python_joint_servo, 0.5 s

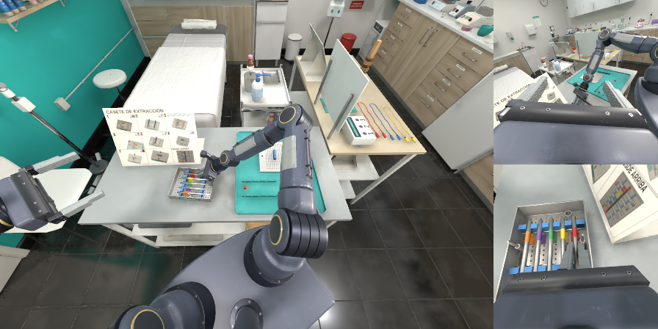R joints 32 68 31 99 -19 -3 116, 555 -80 33, 45 59 -67, 80 -60 0, 9. L joints 10 8 -15 110 63 85 40, 413 174 436, 25 -96 -16, -94 -20 -27, 110. Torso joints 585. Base. Head -32 55. Camera 34 -38 787, 49 -30 -82, -52 -85 0
right.servo_j([0.566, 1.194, 0.536, 1.731, -0.334, -0.046, 2.027])
right.gripper.move(0.009)
left.servo_j([0.174, 0.137, -0.259, 1.915, 1.099, 1.480, 0.700])
left.gripper.move(0.110)
torso.move(0.585)
base.move(0.000, 0.000, 0.000)
head.move(-0.551, 0.963)

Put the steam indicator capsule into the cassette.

right.servo_j([0.558, 1.164, 0.538, 1.748, -0.319, -0.041, 2.035])
right.gripper.move(0.024)
